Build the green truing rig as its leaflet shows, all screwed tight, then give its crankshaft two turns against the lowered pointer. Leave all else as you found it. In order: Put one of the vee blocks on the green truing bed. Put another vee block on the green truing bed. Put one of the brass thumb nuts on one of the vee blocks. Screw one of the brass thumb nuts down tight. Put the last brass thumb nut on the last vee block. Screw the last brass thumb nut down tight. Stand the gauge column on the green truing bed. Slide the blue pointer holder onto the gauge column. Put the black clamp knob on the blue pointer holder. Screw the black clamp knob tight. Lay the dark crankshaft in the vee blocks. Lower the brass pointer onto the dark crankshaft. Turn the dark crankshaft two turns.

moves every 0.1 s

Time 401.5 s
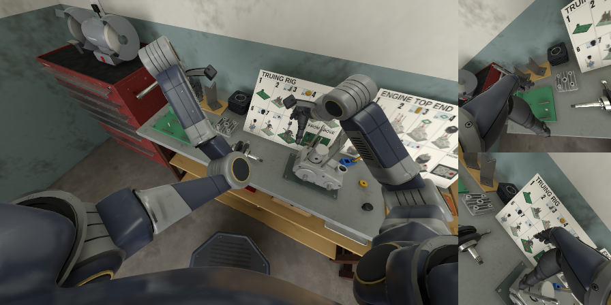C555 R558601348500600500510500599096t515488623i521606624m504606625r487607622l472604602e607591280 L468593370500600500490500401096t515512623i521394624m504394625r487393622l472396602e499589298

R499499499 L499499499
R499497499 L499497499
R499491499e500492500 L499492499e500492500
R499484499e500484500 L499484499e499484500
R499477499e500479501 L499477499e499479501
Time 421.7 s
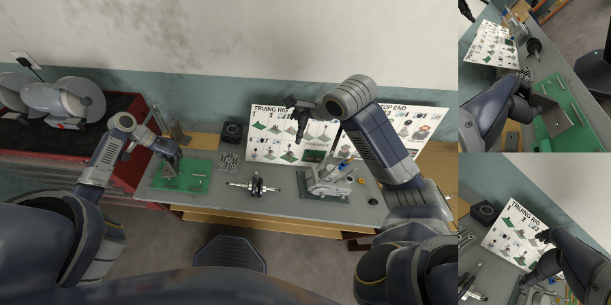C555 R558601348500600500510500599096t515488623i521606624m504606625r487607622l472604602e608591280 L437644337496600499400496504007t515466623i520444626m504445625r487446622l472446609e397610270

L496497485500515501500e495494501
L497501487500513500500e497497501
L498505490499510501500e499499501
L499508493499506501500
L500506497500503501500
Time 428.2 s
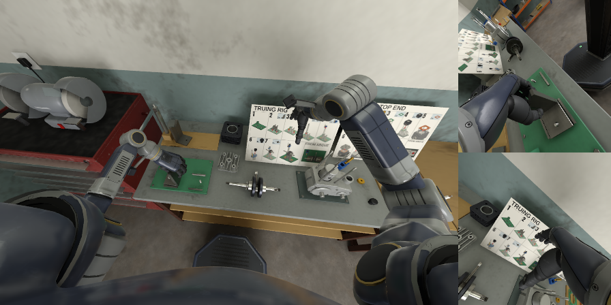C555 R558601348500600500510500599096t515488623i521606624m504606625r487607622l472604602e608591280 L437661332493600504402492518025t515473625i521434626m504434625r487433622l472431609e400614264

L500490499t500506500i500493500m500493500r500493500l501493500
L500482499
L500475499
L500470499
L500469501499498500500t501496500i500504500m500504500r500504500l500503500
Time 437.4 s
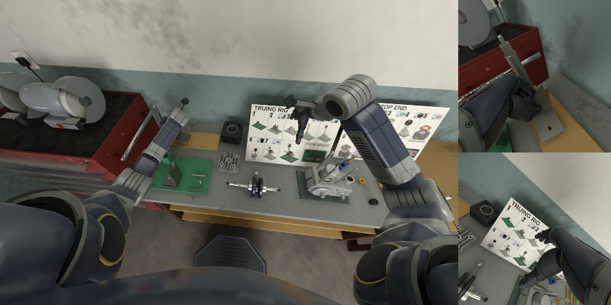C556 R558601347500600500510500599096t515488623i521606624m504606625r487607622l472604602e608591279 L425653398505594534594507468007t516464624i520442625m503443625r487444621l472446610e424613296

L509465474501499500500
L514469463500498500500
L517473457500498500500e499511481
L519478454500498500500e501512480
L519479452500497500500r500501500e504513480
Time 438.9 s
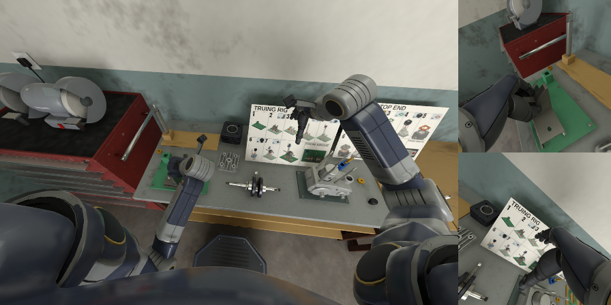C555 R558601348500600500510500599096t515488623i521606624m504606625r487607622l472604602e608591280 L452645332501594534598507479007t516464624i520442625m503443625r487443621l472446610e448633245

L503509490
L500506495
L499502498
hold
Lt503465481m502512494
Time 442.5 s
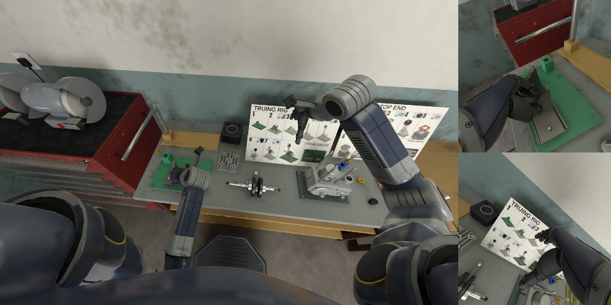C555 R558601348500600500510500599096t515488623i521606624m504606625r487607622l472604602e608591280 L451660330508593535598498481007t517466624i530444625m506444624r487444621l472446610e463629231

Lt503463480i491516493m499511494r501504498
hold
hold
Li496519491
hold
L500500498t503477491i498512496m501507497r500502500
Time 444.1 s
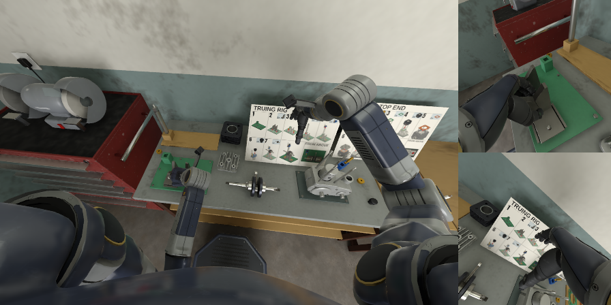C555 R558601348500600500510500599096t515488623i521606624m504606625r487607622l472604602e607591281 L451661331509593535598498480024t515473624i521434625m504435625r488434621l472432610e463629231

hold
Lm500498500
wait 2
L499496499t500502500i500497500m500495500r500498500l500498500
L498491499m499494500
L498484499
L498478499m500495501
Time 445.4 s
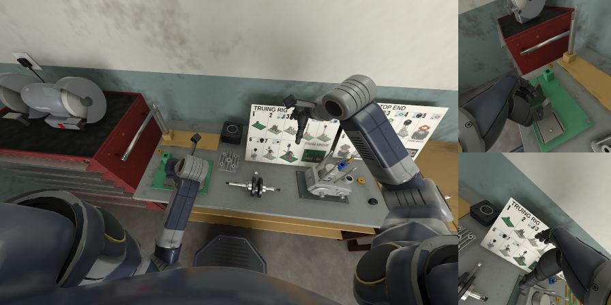C555 R558601348500600500510500599096t515488623i521606624m504606625r487607622l472604602e608591281 L451642331508593535598499481030t515475624i521431625m504430626r487431622l473429610e451633243

L500490498
L500495499
L499498499
hold
hold
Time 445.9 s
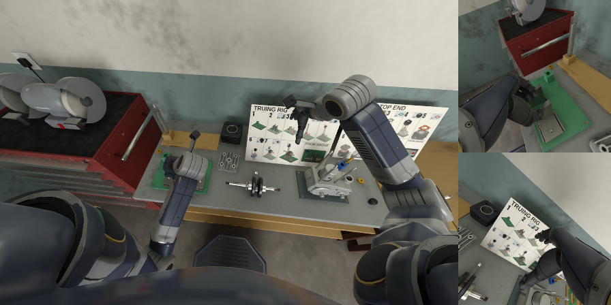C555 R558601348500600500510500599096t515488623i521606624m504606625r487607622l472604602e608591281 L451639331508593535598498480029t515475624i521431625m504431626r487431622l473429610e446634247

hold
hold
hold
L499501499
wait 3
Lt500501501i500498501
Lt499509502i500489502m500494501r500504497l500501499
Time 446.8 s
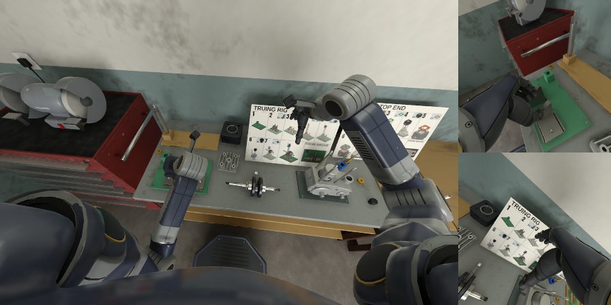C555 R558601348500600500510500599096t515488623i521606624m504606625r487607622l472604602e608591281 L451640331508593535598498481031t515476624i521430626m504431626r487431622l473429610e447633246

Lt499522502i501476502m501482502r501519485l503513495
Lt500530500i502473500m502470501r502529464l506528480
Lt501528497i502476497m502470499r502522454l506529463
Li501486497r501509462l502517460
Lm501491498l501504472
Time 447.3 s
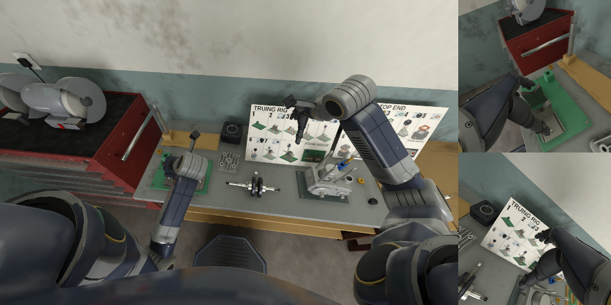C555 R558601348500600500510500599096t515488623i521606624m504606625r487607622l472604602e608591281 L451640331508593535598498481096t515511623i523396625m506395626r490461570l478462568e447633246

Lt500503499l500500488
Ll501500496
Lr500499499
Ll500499499
L498499500500501500500
L495499503499503500500
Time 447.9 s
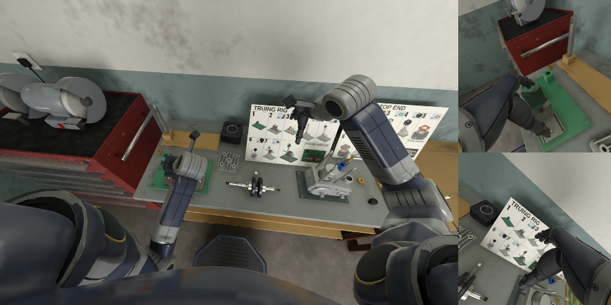C555 R558601348500600500510500599096t515488623i521606624m504606625r487607622l472604602e608591281 L450639331509593535598498479096t515512623i523394624m506394625r490460566l478461560e447633246

L490499507499505501500t500488501i500511501m500507500
L484500513498508502500t500483501i500516501m500512500
L479500518496511502500t500485501i500514501m500512500
L475499522496514502500t500487500i500512500m500512500
L472498525496516502500t500488500i500512500m500512500e472497518
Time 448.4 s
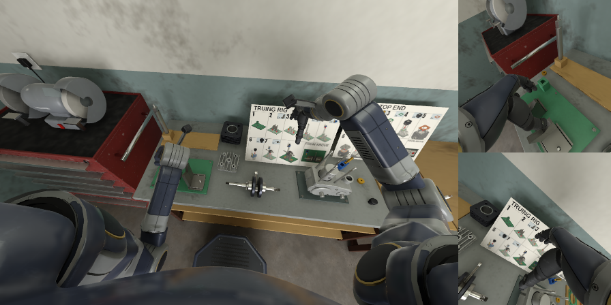C555 R558601348500600500510500599096t515488623i521606624m504606625r487607622l472604602e608591280 L440639341512596526592500460066t515492624i523414626m506409625r490460566l478461560e441633252

L471498526496517502500t500494500i500510500m500512500e467494520
L471499525496517503500t500495500i500505500m500510500e467492519
L472500525496516503500t500497500m500505500e470491518
L473503525496516503500t500498500i500502500m500501500l501500499e473490516
L475507524497516503500t500490499i500506499m500504499r500500498l501500498e476490512
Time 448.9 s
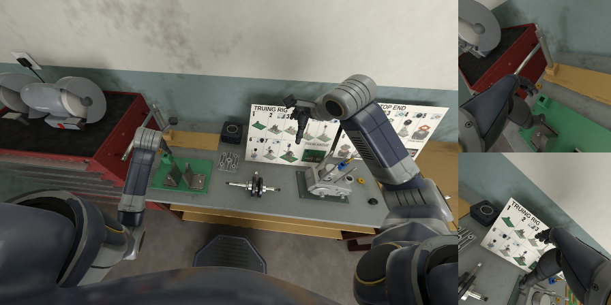C555 R558601348500600500510500599096t515488623i521606624m504606625r487607622l472604602e608591280 L425640355513598514574499433049t515485624i523422626m506420625r490460566l479461560e424629262

L475511523497516504500t500499500i500501500m500501500r501500500l501500500e479490508
L475514522498516505500i500498500r500500501e482490507
L476517522498516505500r500500501
L477518522498516505500
L477518522498516504500
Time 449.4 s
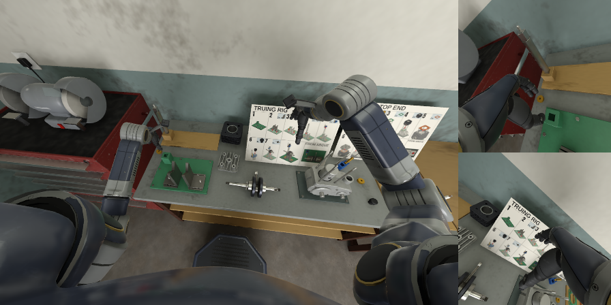C555 R558601348500600500510500599096t515488623i521606624m504606625r487607622l472604602e608591280 L411649367507600505550500413048t515484624i523422625m506422625r490460566l479461560e413623266

L477518522498516504500
L478519521499516505500
L481520518499514504500
L486520513499511503500
L491519508500507503500
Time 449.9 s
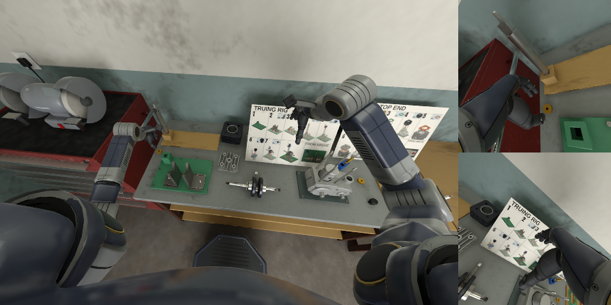C555 R558601348500600500510500599096t515488623i521606624m504606625r487607622l472604602e608591280 L400660377501600500527500404048t515484624i523422625m506422625r490460566l479461560e406616273

L496517504500504502500
L500512501e499498502
L501506499
L500502498
hold
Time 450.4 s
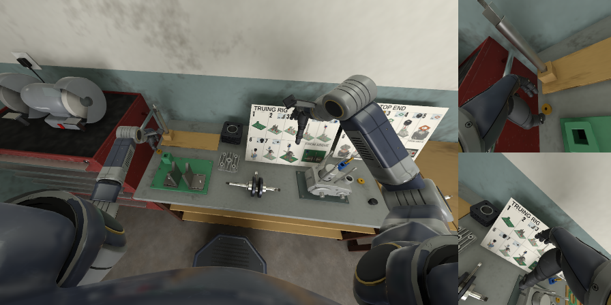C555 R558601348500600500510500599096t515488623i521606624m504606625r487607622l472604602e608591280 L399665378500600500525500403048t515484624i523422625m506422625r490460566l479461560e406616274

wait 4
L502499500
hold
hold
hold
L499501498
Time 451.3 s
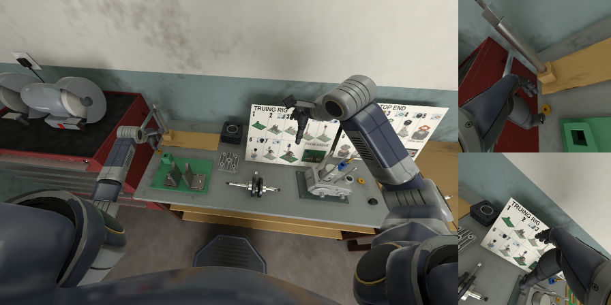C555 R558601348500600500510500599096t515488623i521606624m504606625r487607622l472604602e608591280 L400665378500600500525500403048t515484624i523422625m506422625r490460566l479461560e406616274

L497504497
L497510496
L497515496
L498519497
L499520499
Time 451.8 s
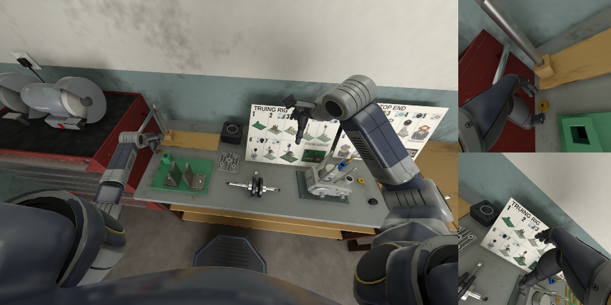C555 R558601348500600500510500599096t515488623i521606624m504606625r487607622l472604602e608591280 L398673377500600500524500403048t515484624i523422625m506422625r490460566l479461560e407617273

L500518499
L500514498
L501509498
L501505499
hold
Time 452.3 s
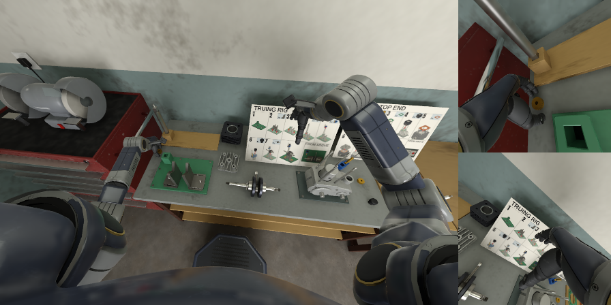C555 R558601348500600500510500599096t515488623i521606624m504606625r487607622l472604602e608591280 L398679377500600500525500403048t515484624i523422625m506422625r490460566l479461560e409618274

hold
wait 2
L500500499
L500501499
L500502499
L500502499
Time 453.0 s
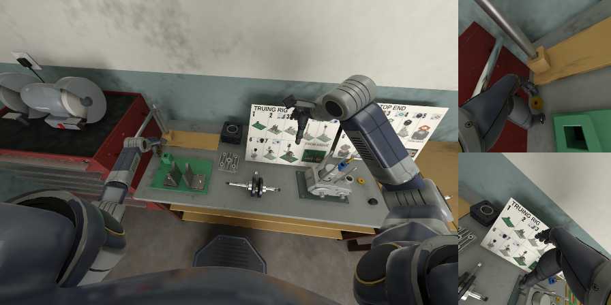C555 R558601348500600500510500599096t515488623i521606624m504606625r487607622l472604602e608591280 L398680377500600500525500403048t515484624i523422625m506422625r490460566l479461560e409618274

L501502499
L501504499
L500505499
L500499499
hold
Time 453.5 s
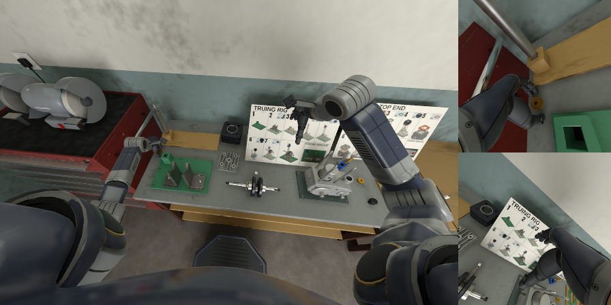C555 R558601348500600500510500599096t515488623i521606624m504606625r487607622l472604602e608591280 L398679378500600500524500403048t515485624i523422625m506422625r490460566l479461560e409618274

L500500499
hold
hold
hold
L500499499t500499500i500501500m500502500
L500498499t500494500i500502500r500500499l500500499
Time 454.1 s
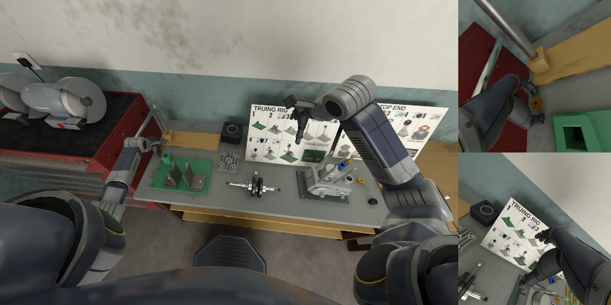C555 R558601348500600500510500599096t515488623i521606624m504606625r487607622l472604602e608591280 L398679377500600500525500403047t515484624i523422625m506422625r490460566l479461560e409618274

Lt500489499i500505500m500505499r500500497l500500497
L500498499t501484497i500508499m500507498
Lt501485497i500508499m500508498r500500497l501500497
Lt500505501i500504500m500503501r500500502l500500502
Li500498501m500502502r500500503
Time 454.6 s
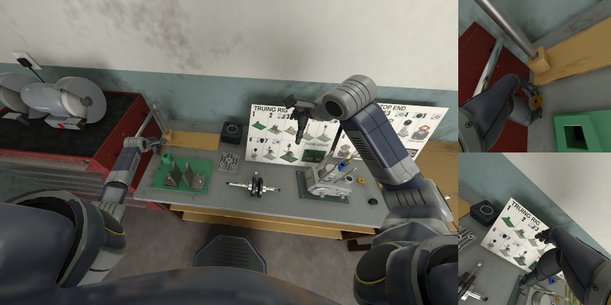C555 R558601348500600500510500599096t515488623i521606624m504606625r487607622l472604602e608591280 L398679377500600500525500403029t516473623i524429625m506430625r490460564l479461558e409618274

Lm500502502
Lm500505500
Lm500506500
Lm500506500
Lm500505500
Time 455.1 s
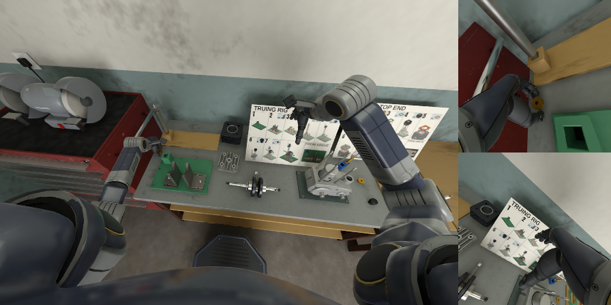C555 R558601348500600500510500599096t515488623i521606624m504606625r487607622l472604602e608591280 L398679377500600500525500403033t515479624i523427626m506436626r490460566l479461559e409618274

Lm500506500
Lm500506500
Lm500506500
Lt500497500i500502500m500502499
Lt500491499i500505499m500502498r500500498l500500499
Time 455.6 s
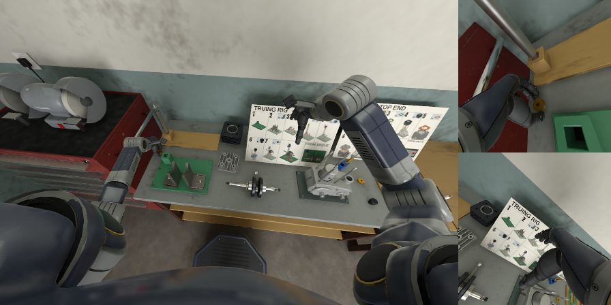C555 R558601348500600500510500599096t515488623i521606624m504606625r487607622l472604602e608591280 L398679377500600500525500403030t516479624i523428626m506442626r490460566l479461559e409618274

Lm500502498r500500497l501500497
Lt500491499i500504499m500505498
Lt500494499m500507498r500500497l501500497
Lt499494499i500502500r500500497
Lt499493499i500502500m499508497l500500498
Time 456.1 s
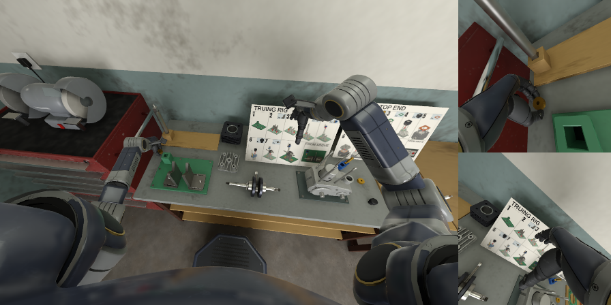C555 R558601348500600500510500599096t515488623i521606624m504606625r487607622l472604602e608591280 L398679377500600500525500403021t515474624i523433625m506444625r490460561l479460555e409618274

L500498499t499492498i500502500r500500497l500500498
L500494499t501494499i500504499m500503499l500499498
L501489499i499505499r500499497l500499498
L501480497i499506499m500501500l500499498
L503471494500499500500t501494499i500503500m500502500l500499498
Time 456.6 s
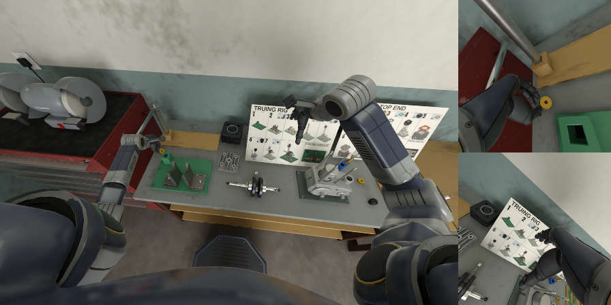C555 R558601348500600500510500599096t515488623i521606624m504606625r487607622l472604602e608591280 L398673376500600500525500403009t516467623i523438624m506449623r490459557l478459552e408618273

L506464488t500495499i500502500m500503500r499499499
L510460482500499500500t500494499i500502500m500504500l500499499
L510468481t499501502i500502501m500499502r500501509l501502508e498502488
L506486489499499500500t499501502
Lt499500502i501502501
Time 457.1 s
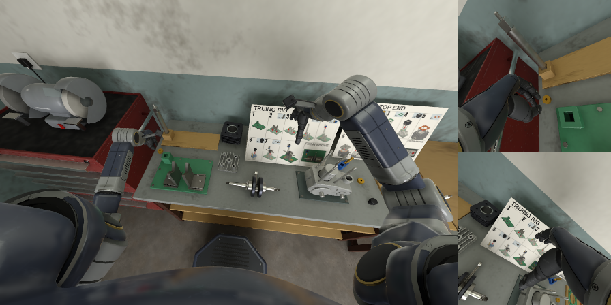C555 R558601348500600500510500599096t515488623i521606624m504606625r487607622l472604602e608591281 L402658370500600500527500404005t515465624i523440625m506450625r490460565l479461559e408620267

Lt500496500i500504500
L500500499t500495500i500505500
Lt500495500i500505500
Lt500499500i500501500m500495500
L500499500t500511500i500491500m500486500
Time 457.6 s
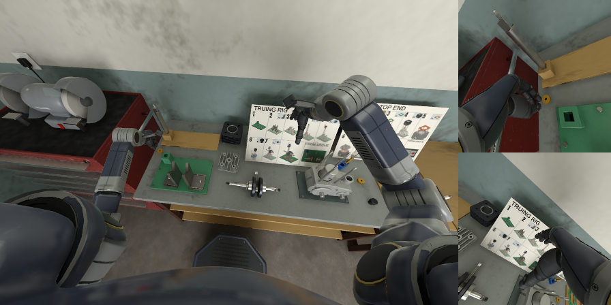C555 R558601348500600500510500599096t515488623i521606624m504606625r487607622l472604602e608591280 L402659370500600500527500404000t515460624i524445625m506447625r490460566l479461559e408620267

L500500501t500520500i500484500m500479500
L499502503t500523500i500480500m500478500
L499503504i500485500m500485500
L498504506500501500500i500491500
L497505507
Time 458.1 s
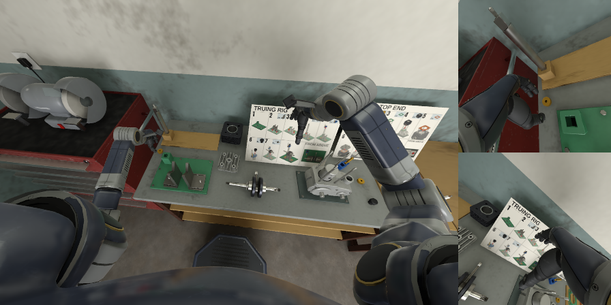C555 R558601348500600500510500599096t515488623i521606624m504606625r487607622l472604602e608591280 L401661373500600500526500403047t515484624i524422626m506422625r490460566l479461559e407619269

L497505507
L498504507501501500500
L498504507
L499504506
L499503504
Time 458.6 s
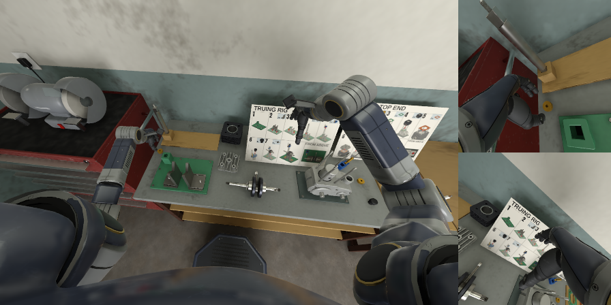C555 R558601348500600500510500599096t515488623i521606624m504606625r487607622l472604602e608591280 L400663377500600500525500403048t515485624i524422626m506422625r490460566l479461559e407617273

L499502502
hold
L500499500
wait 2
L500502499
L500505499
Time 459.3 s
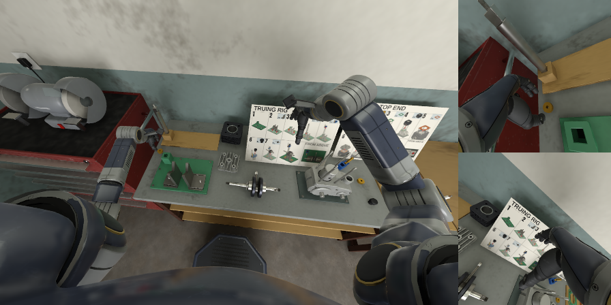C555 R558601348500600500510500599096t515488623i521606624m504606625r487607622l472604602e608591280 L400664378500600500525500403048t515485624i524422626m506422625r490460566l479461559e407617274

L501511499
L501516499t500496500i500504500m500504500
L500519499t500495500i500502500m500502500
L500521499t500496500i500503500m500503500
L501519499t500495499i500503499m500502499
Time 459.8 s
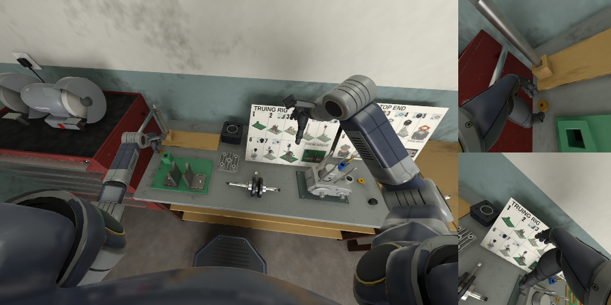C555 R558601348500600500510500599096t515488623i521606624m504606625r487607622l472604602e608591280 L400674378500600500525500403042t515481624i524424626m506424625r490460566l479461559e409618274

L500514499t500490498i500506499m500505499r500500498l500500498
L500509499t500498500i500501500m500501500r500499500l500501500
L500505499t500504501l500500501
L500502499r500500501l500500501
hold
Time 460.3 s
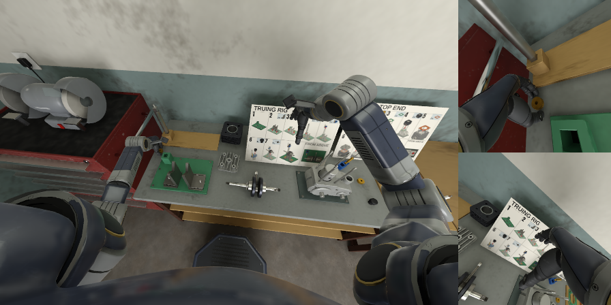C555 R558601348500600500510500599096t515488623i521606624m504606625r487607622l472604602e608591280 L400679378500600500525500403038t515479624i524427625m506426625r490459566l479461560e410619274

Lt500501500
hold
Lt500495500i500504500m500504500
Lt500494500i500505500m500505500
Li500505500m500505500
Lt500495500i500505500m500505500
Lt500496500i500505500m500505500
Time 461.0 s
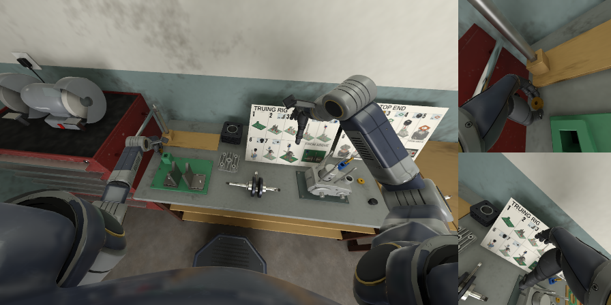C555 R558601348500600500510500599096t515488623i521606624m504606625r487607622l472604602e608591280 L400679378500600500525500403027t515474625i524432625m506432625r490460566l479461560e410619274

Lt500495500i500505500m500505500
Lt500499500i500501500m501500500
Lt500493498i499503499m500502499r500500499l500500499
Lt501487496i499506498m500505498r500500497l500500497
Lt501483495i499508498m499507497l501500497
